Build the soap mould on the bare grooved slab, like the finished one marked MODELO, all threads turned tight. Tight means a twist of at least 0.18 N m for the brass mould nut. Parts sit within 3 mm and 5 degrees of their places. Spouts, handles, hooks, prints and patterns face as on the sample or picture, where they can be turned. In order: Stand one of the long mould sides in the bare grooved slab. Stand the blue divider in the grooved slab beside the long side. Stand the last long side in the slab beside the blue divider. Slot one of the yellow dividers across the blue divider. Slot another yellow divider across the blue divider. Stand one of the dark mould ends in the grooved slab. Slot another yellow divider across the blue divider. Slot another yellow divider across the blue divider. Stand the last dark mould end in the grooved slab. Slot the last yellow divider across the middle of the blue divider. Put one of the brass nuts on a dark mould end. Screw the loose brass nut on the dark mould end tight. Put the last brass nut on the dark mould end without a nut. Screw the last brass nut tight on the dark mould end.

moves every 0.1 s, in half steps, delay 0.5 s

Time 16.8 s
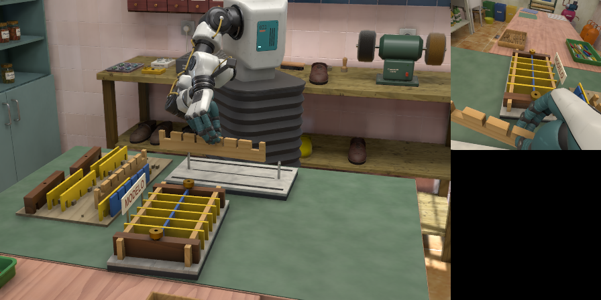C519 R499620612540590481456501410006t515537624i523558625m506559625r490538559l479540553e468620708

R500504503
hold
hold
R500500503494502506500
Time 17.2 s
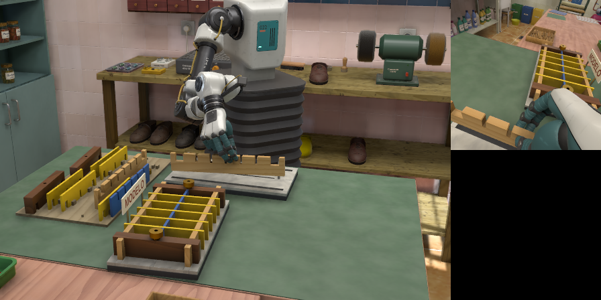C519 R508633612543590488472501404006t515537624i523558625m506559625r490538559l479540553e475625711

R499506504490504510500
R500512506490504510500
R500510503493502507500
R501512501
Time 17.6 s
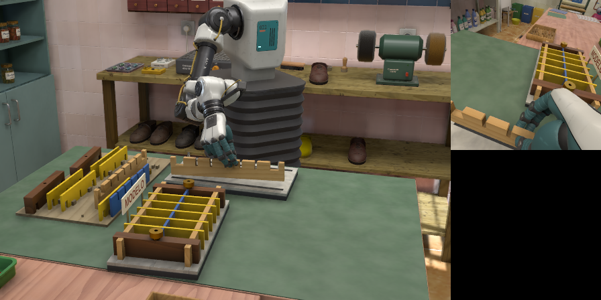C519 R508635612543589488471501404006t515537624i523558625m506559625r490538559l479540553e475626713

R500512503
R501508507
R503500511
R504498513
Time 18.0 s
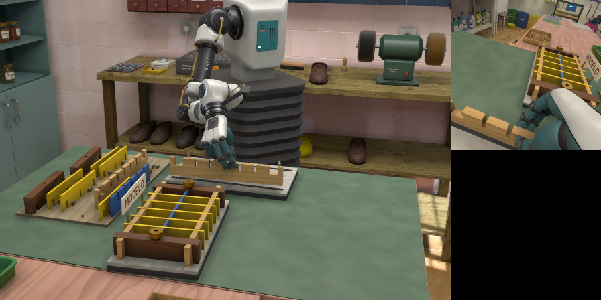C519 R508637612538591482470494405006t515537624i523558625m506559625r490538559l479540553e477628715

R506498511
R507496504501500499500
R507496499504500499500
R507496496506500497500
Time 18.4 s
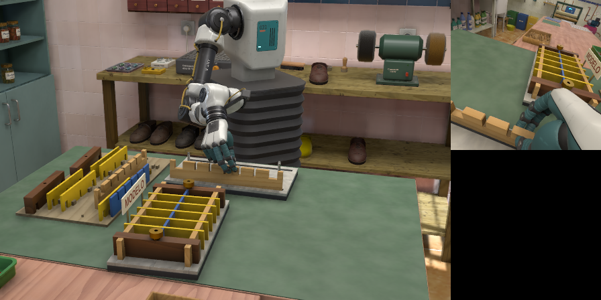C519 R508640612537591482470493405006t515537624i523558625m506559625r490538559l479540553e478629717

R504496496507500499500
R501498496507500499500
R499500496506500497500
R499502499
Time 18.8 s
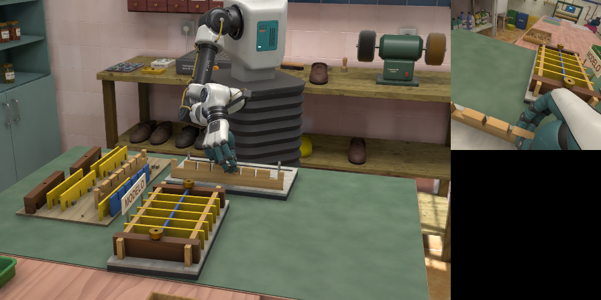C519 R508640613537591482469494405006t514537624i523558625m506559625r490538559l479540553e478630718

R499502501
hold
hold
R501496501t503518493i498491496m500492496
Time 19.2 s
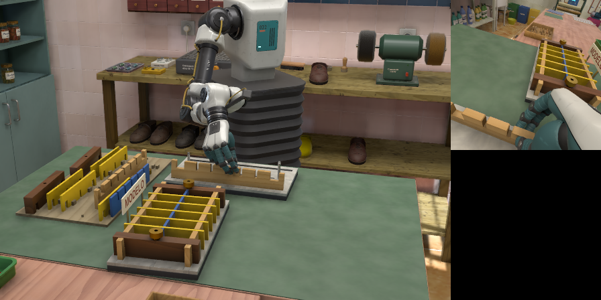C519 R509641612539591487469499405006t514537624i523558625m506559625r490538559l479540553e479628715

Rt501506498i499497499m500497499
Rt500499500i500501500m500501500
Rt500497500i500503500m500503500
Rt500495500i500505500m500505500
Ri500504500
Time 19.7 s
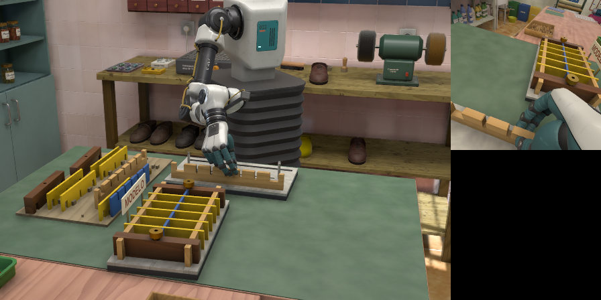C519 R508642612539591487469500405006t514537624i523558625m506559625r490538559l479540553e479628715

Rm500502500
Rr500501503l500500502
Rt501499500r500500503l500500503
Ri501500500r500502506l500499503
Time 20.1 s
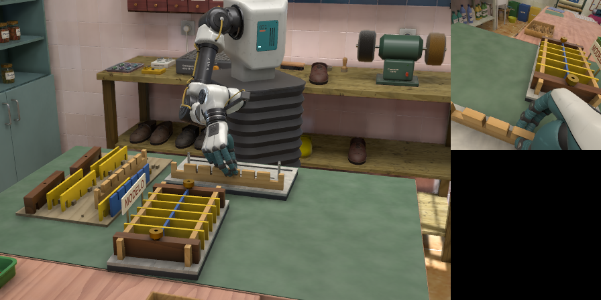C519 R508642611539591487469500405010t514535624i523560625m506560625r490538559l479540553e479628714

Rl500500502
Rl500500502
hold
R500494503i500499500r500500501l501500503
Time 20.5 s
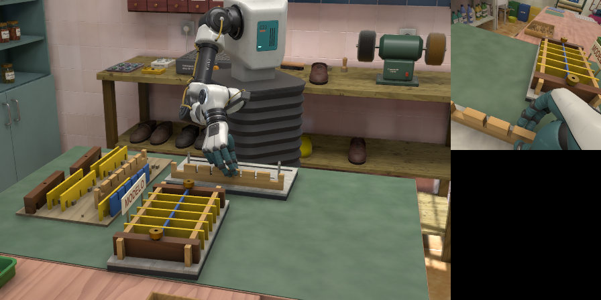C519 R508642611539591487469500405017t514531624i523563625m506564625r490538559l479540554e479628714

R500478503t501506499i499496499m500497499l501500501
R499460501t500502500i500497500m500497500l500500502
R487452501500508500500t501508498i499496499m500496499r500501499l500500499
R473456504500520500500t500499501i500500501m500499501r500501500l500500501
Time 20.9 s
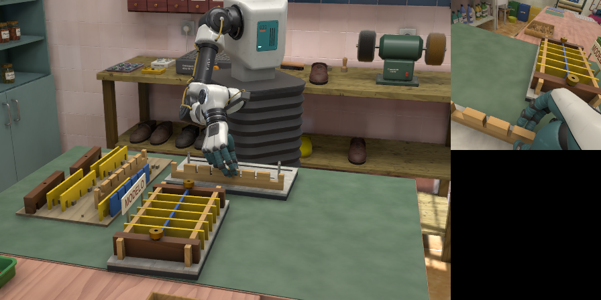C519 R508642611539591487469500405018t515530624i524563625m506564625r490540565l478540557e479628714

R459466504500530500500t500507498i500497499m500497499r500501499l500500499
R449478502500536500500t499496501i500501500m500501500r500500501l500500501
R446488500499538501500t499498501i500501500m500501500
R446492500499538501500
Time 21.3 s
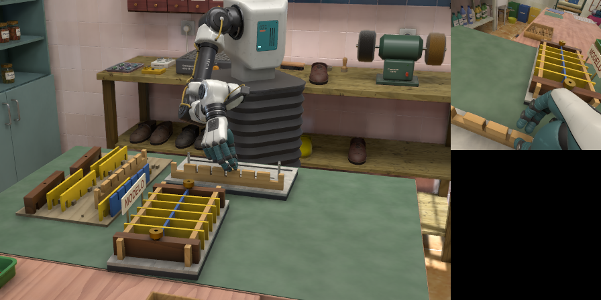C519 R508637611539591487469500405012t515534624i524560625m506561625r490540566l479539559e478627713

R446494502500538500500
R446492502500538500500
R446494502500538500500
R446494500497538500500
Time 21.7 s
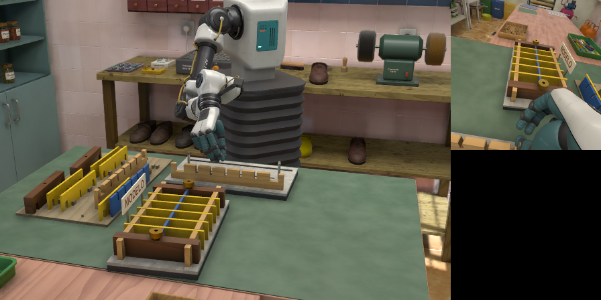C519 R498631611536591479449500414008t515536623i523559625m506560624r490540565l479539559e475625712

R446496500497538500500
R445496501500540500500
R446494502500540500500
R448494501499538501500
